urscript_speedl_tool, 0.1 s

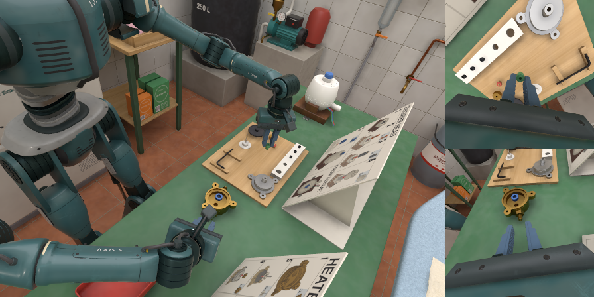R 28 603 361, 27 60 75, 94 0 -34, 24. L 220 571 660, 0 100 0, -100 0 -3, 16. Base. Camera 652, 8 68 73, 99 -12 0

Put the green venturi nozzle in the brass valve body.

speedl(in_tool([0.000, 0.000, 0.000, 0.00, 0.00, 0.00]), a=5) # right
rq_move(200) # right
speedl(in_tool([0.191, 0.144, -0.001, 0.01, 0.00, 0.42]), a=5) # left
rq_move(235) # left
set_base([0.000, 0.000, 0.00])
